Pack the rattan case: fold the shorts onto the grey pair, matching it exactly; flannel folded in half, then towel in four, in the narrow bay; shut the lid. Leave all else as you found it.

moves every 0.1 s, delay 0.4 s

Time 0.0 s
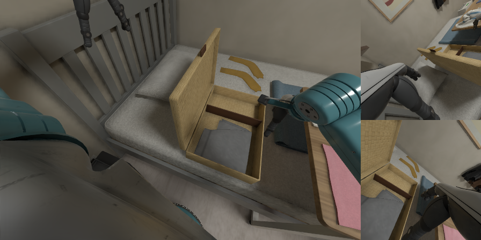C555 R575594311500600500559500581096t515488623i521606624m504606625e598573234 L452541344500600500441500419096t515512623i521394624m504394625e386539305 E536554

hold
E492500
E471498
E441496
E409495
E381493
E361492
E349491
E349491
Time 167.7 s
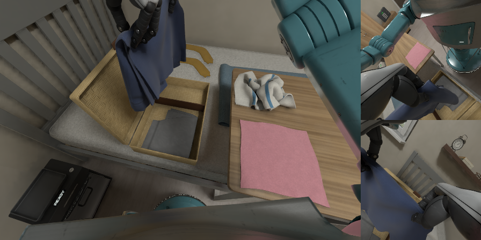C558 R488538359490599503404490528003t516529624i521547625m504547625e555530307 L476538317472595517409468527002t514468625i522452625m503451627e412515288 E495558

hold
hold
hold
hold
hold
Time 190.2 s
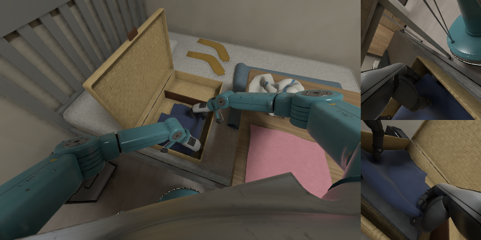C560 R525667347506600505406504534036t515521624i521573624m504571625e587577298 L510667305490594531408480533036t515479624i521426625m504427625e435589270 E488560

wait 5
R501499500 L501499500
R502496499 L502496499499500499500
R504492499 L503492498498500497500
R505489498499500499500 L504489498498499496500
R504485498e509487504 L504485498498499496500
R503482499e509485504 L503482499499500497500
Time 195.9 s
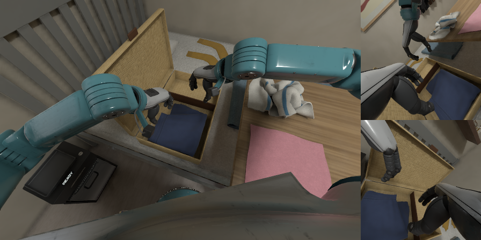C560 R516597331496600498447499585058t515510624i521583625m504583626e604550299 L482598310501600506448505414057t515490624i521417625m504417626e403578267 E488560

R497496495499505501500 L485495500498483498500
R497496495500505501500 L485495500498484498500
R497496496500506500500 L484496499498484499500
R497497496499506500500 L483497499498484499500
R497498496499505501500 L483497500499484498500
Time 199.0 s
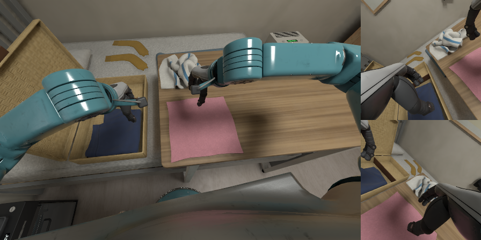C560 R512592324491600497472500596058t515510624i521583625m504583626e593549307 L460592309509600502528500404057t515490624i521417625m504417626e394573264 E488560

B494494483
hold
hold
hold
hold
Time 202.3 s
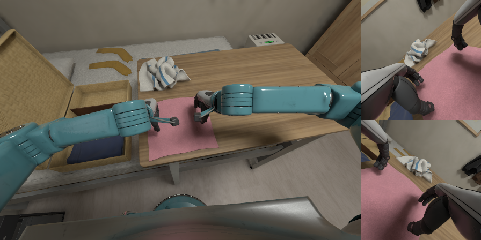C558 R518611323491600500480498598058t515510624i521583625m504583626e601560291 L476611314508600504520502402057t515490624i521417625m504417626e406579276 E495558

L500502500
hold
hold
hold
R500501500 L500501500
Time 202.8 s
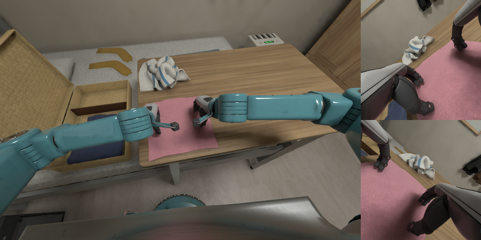C558 R518617323491600501480497598058t515510624i521583625m504583626e600564290 L476617314508600504520502402057t515490624i521417625m504417626e406582274 E495558

R499502500 L500502500
R499504500 L500504500
R499504500 L500504500
R500504500 L500504500
R500504500 L501504500
R500504500 L501504500
R500505500 L501503500
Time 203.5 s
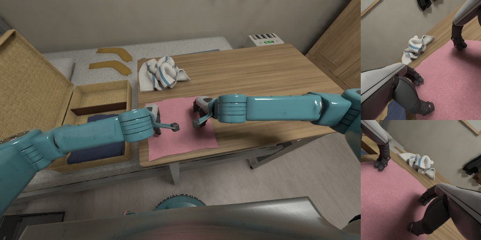C558 R518618323491600501480497598058t515510624i521583625m504583626e600564290 L476618314508600504520502402057t515490624i521417625m504417626e406582274 E495558

R500505500 L500503500
L500503500
L500504500
hold
L500503500m500499500
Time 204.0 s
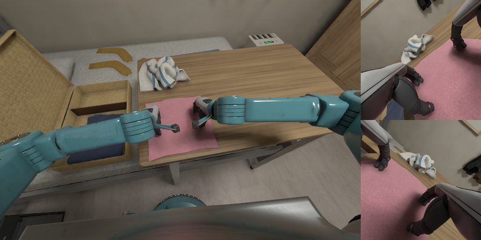C558 R518619323491600501480497598058t515510624i521583625m504583625e600565290 L476619315508600504520503402057t515490624i521417625m504417625e406583273 E495558

Rt500501500
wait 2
Rt500506500i500495500m500495500 Lt500494500i500505500m500505500
R500504500499500500500
Ri500495500 L500504500i500505500
R500504500499500500500t500505500i500495500m500495500 Lt500495500i500505500m500505500
Rt500505500i500495500m500495500 Li500505500m500505500
Ri500495500 Li500505500
Rt500504500i500495500m500495500 Lt500495500i500505500m500504500
Rt500505500i500495500 Li500505500m500504500
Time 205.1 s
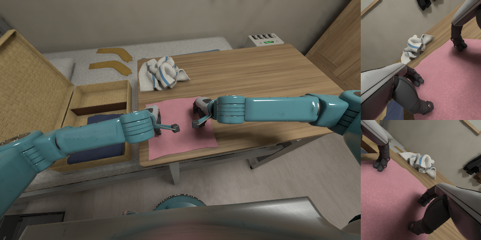C558 R518619323491600501480498598052t515513624i521579625m504580625e600565290 L477619315508600504520502402051t515487624i521421625m504421625e406583273 E495558

Ri500494500m500496500 Lt500495500i500505500m500504500
Rt500505500i500494500m500496501 Lt500495500i500505500m500504500
Rt500505500i500494500m500496501 Lt500494500i500505500m500504500
Rt500505500i500494500m500496501 Li500505500m500504501
Rt500505500i500494500m500495500 Lt500494500i500505500m500504501
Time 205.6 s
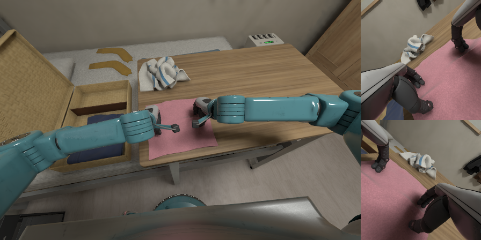C558 R517619323491600500480498598042t515516624i521572626m504574625e600565290 L477619315508600504520502402043t515486624i521428625m504426625e406583273 E495558

Rt500505500i500493500m500495500 Lt500494500i500505500m500504500
Rt500506500i500493500m500495500 Lt500494500i500505500m500505500
Ri500493499m500496500 Lt500494500i500506500m500505500
Rt500507499i500492499m500496500 Lt500493500i500506500m500504500
Rt500507499i500493499m500496500 Lt500493500i500506500m500505500
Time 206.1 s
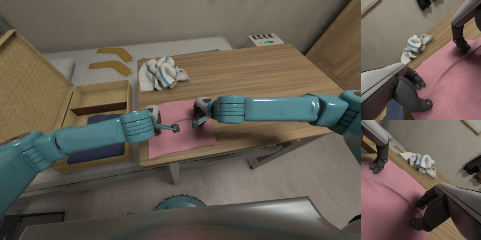C558 R517619323491600500480498598031t515520625i521564626m504568625e600565290 L477619315509600504520502402033t515482625i521435625m504432625e406583273 E495558

Rt500507500i500494500m500496501 Lt500492499i500506499m500505500
Rt500501500i500493499m499496501 Lt500492499i500507499
Ri500498499m499496501 L499504501t500493499i500506499m500504500
Rm500495500 Lt500494500i500505500m500504501
Rm500495500 Lt500494500i500505499m500504500
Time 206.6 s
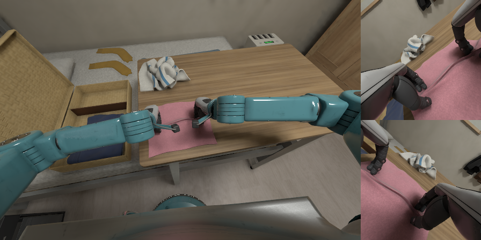C558 R517619323491600500480498598019t515524625i521556626m505561625e600565290 L477619315509600504520502402021t515477625i521443626m504439625e406583273 E495558

Rm500495500 Lt500494500m500504500
Rm500496500 Lt500498499m500505500
Rm500496501
Rm500496501 Lm500505500
Rt500514497i499494498m500498499 Lt500493499i499502499m500501499
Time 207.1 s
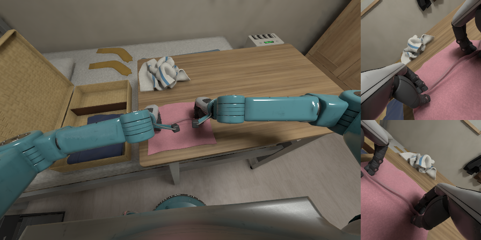C558 R517619323491600500480498598013t515525625i521553625m504553625e600565290 L477619315509600504520503402008t515471625i522450626m504446625e406583273 E495558

Rt502529491i498484493m501495496 L500504499t502478494i498511495m500504497
Rt504540483i498477488m501491493 Lt503465487i497519491m500508495
Lt505461482i497523487m501511494
Ri501478489 Lt505462482i497524487m501511494
Rt504536484i499477488m501490495 Lt505462482i497524487m500512494
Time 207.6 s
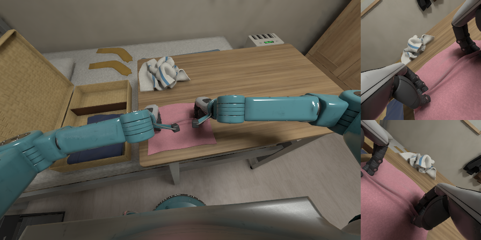C558 R517619323491600500480498598008t516526624i521552625m504547625e600565290 L477619315508600504520503402006t515472625i522451625m504450625e406583273 E495558

Ri498476488m501489495 Lm497511494
Rt504537483 Lt504462482m497512494
R501504500t504538482i497475487m501488494 Lt504461481i497525486
hold
Rt504539482
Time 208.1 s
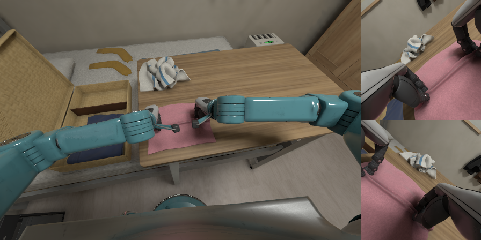C558 R517619323491600500480498598002t516532624i521549625m504547623e600565290 L477619315508600504520502402002t516468624i521451625m508450625e406583273 E495558

hold
R501505499t504540482
Ri497475486
hold
Rt504540481
Rm501488493 L500504500
Ri497475486
R501505500
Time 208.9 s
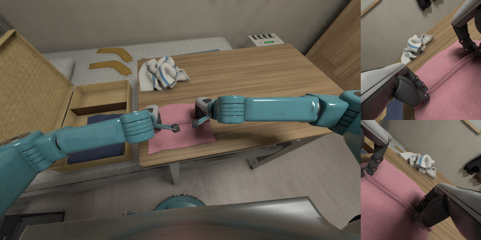C558 R517619323491600500480498598001t516531625i521548625m504546624e600565290 L477619315508600504520503402001t516468624i521452625m508451625e406583273 E495558

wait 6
R501501499 L499501500m497512493
R501498499 L499497500499500500500
R501492500 L499491500
R501485500499500500500 L499485500499500500500m500513493
R501480500 L499480500
R501479500 L499478500499500501500t505460481
R501478501499500499500 L499477500
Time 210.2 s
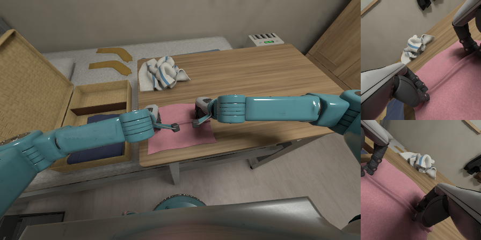C558 R518618323491600500480499598001t516531625i521548625m504546624e600565290 L476618314508600503520502402001t515468624i521452625m505451625e406583273 E495558

R501478500 L499477500499500500500
R501477501 L499478500
R501478501e500485504 L499478501499500500500e502487510
R501477501 L499478501e500481512
R500478501 L499477501e499477513
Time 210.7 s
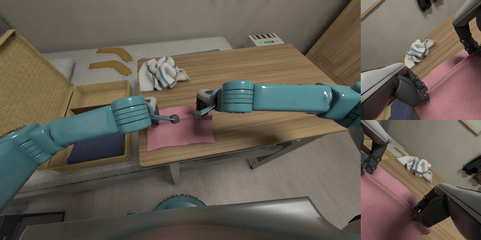C558 R518608323491600498480500598001t516531625i521548625m504546624e601561291 L476608315508600502520501402001t515468625i521451625m503452625e407579276 E495558

R500477501t504540481 L499477501e498475513
R500477501 L499477501e498473512
R500477502 L499478502e498472511
R500478502 L500478502e498472509
R500480502 L500480502e498473508
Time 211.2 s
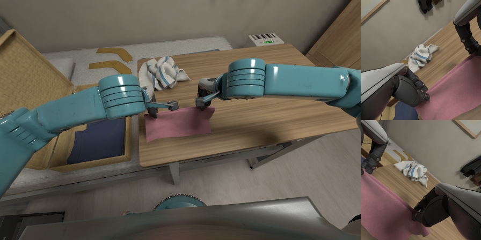C558 R518596323492600498480500598000t516532625i521548625m504546624e601554293 L476596315509600501520500402001t515468625i521451625m503452625e408572282 E495558

R500482502 L500482502e498474506
R500487501 L499487502e498479504
R500491501 L499491501e498485502
R500496501
L500498500
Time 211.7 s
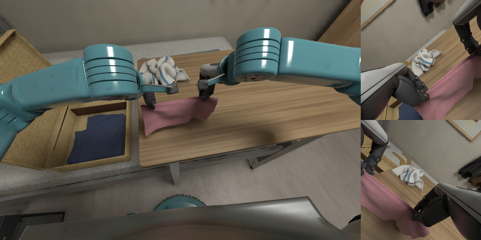C558 R518585324492600498480500598000t516532625i521548625m504546624e600548295 L476584316509600501520500402001t515468625i521451625m503452625e407558287 E495558

hold
hold
hold
hold
hold
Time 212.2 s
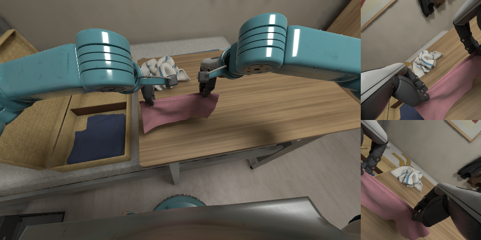C558 R518581324492600498480500598000t516532625i521548625m504546624e599546296 L476581316509600501520499402001t515468625i521451625m503452625e406551288 E495558

hold
hold
hold
hold
hold
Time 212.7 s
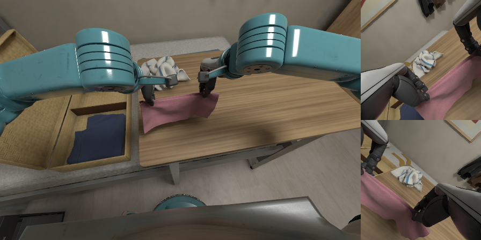C558 R518581324492600498480500598000t516532625i521548625m504546624e599546296 L476581316509600501520500402001t515468625i521451625m503452625e406551288 E495558

hold
hold
hold
hold
hold
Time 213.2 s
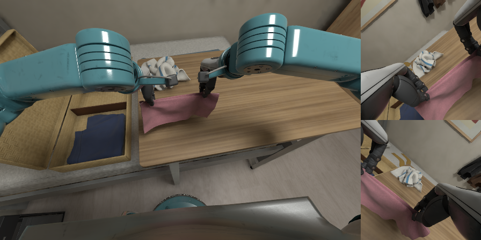C558 R518581324492600498480500598000t516532625i521548625m504546624e599546296 L476581316509600501520500402001t515468625i521451625m503452625e406551288 E495558

hold
hold
hold
hold
hold
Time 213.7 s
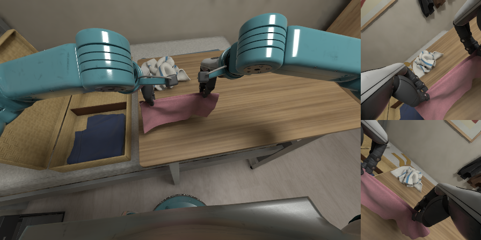C558 R518581324492600498480500598000t516532625i521548625m504546624e599546296 L476581316509600501520500402001t515468625i521451625m503452625e406551288 E495558

hold
hold
R498499500501501500500 L498500502501500500500e496496499
R495499501503501500500 L495500504503501500500e492492497
R492500503505502501500 L492500507505502500500e487489494
R490500504507503501500 L490500508507504500500e484492492
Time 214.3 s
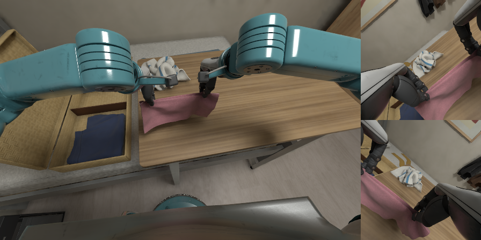C558 R518581324492600498480500598000t516532625i521548625m504546624e599546296 L476581316509600501520500402001t515468625i521451625m503452625e406551288 E495558

R488499504509504501500 L487500510508504500500
R486499505510504501500 L485500511509505500500
R485499506510504502500 L485499512510505500500m502512493
R485500505510504502500 L486499512511505500500i496526485
R485500505510504502500 L486500513511505500500m502513493
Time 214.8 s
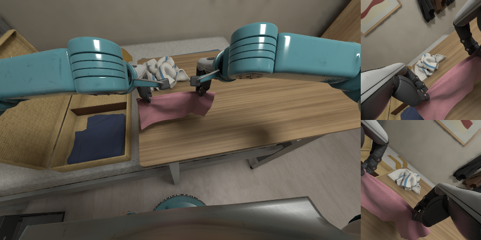C558 R514581326491599507484492598000t516532625i521548625m504546625e596546297 L472581319509599509516508402001t515468625i521451625m503452625e401548286 E495558

R485500505510505501500 L485500513510505500500e482509482
R486500505510505501500 L485500512510505500500e482508481
R485500506510504501500 L485500512510504500500
R485500506510504502500 L485500512511504500500
R486500505510504502500 L485500512511505500500t504461481
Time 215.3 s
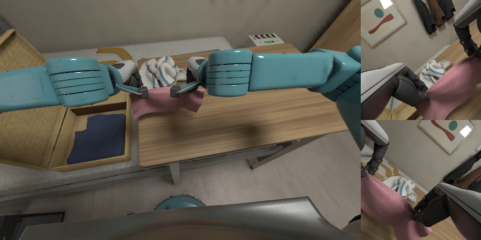C558 R507581329489596525492474596000t515532625i521549625m504546625e588549301 L465581326510596526507525404001t516467625i522451625m504451626e391549278 E495558

R487500505510504501500 L486500511509505500500
R488500504508504501500 L488500510508504500500
R491500503506503501500 L491500508506503500500
R494500502504502501500 L494501505504502500500
R497500501503501500500 L497500503503501500500
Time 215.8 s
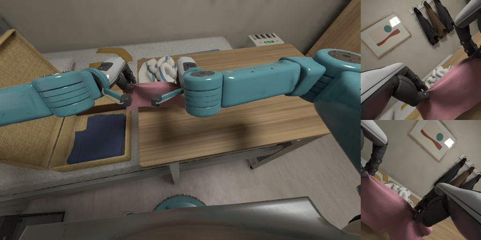C558 R499580333489590542500458591000t515533624i521549625m504546625e577551304 L457580333512590542499542409001t517466624i522450626m504451626e382552269 E495558

L499500501
hold
hold
hold
hold
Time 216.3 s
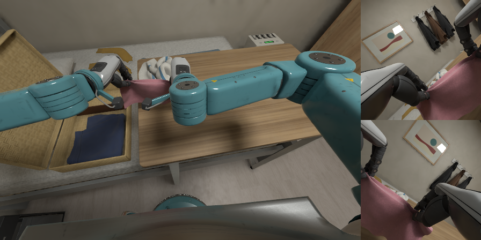C558 R495580334491586550504450586000t515533624i521549625m504546625e571553305 L454580337514586549495550413001t517466624i522450626m504451626e378553263 E495558

L501500500e502510499
Le504523496
L500500500e506531494
Re501496500 Le509533493
Le511534493
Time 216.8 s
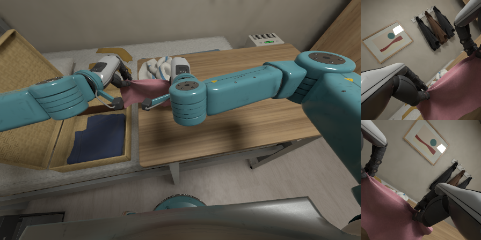C558 R495580335491586550504450586000t515533624i521549625m504546625e570553305 L454580337514586549495550413001t517466624i522450626m504451626e378553263 E495558

Le514535493
Le517537493
L500499501e521537492
R500500500 Le525537492
Le529537491
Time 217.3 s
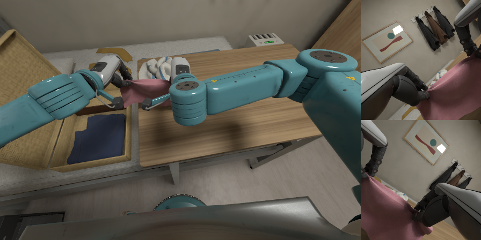C558 R496580335491586550504450586000t515533624i521549625m504546625e570552306 L454580337514586548495549413001t517466624i522450626m504451626e381568260 E495558

L500501500501499500500e532537491
Le537535492
Le541533492
L500499500e545529493
Le549526493
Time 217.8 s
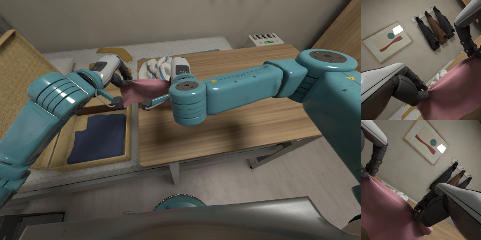C558 R496580335490586550504450586000t515533624i521549625m504546625e570552306 L454580337514586548495549413001t517466624i522450626m504451626e393587256 E495558

Le552522494
L500500500e553517494
Le537509496
L500500500
hold
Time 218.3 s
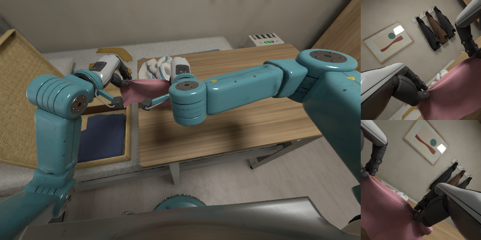C558 R496580335491586550504450586000t515533624i521549625m504546625e570552306 L454580337514586549496550413000t517466624i522450626m504451626e414603252 E495558

hold
hold
hold
hold
hold
hold
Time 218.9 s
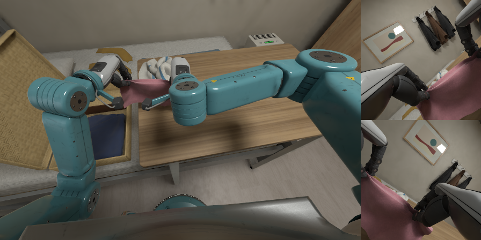C558 R496580335491586550504450586000t515533624i521549625m504546625e570552306 L454581337514586549496550413000t517466624i522450626m504451626e429608250 E495558

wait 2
B501501501
B503506504
B508517509
B514529516
B519540523
B522548528
B525554530
B526557532
